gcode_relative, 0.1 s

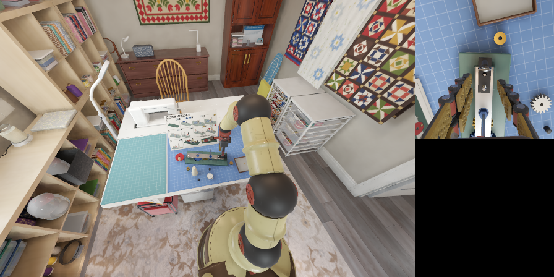R 590 -101 113, 0 0 -100, -96 27 0, 42. Camera 53 169 988, 61 -18 -77, -28 -96 0

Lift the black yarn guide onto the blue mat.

G91 G1 X0.4 Y0.2 Z-3.1 A0.1 B0.0 C-0.6 S42.3
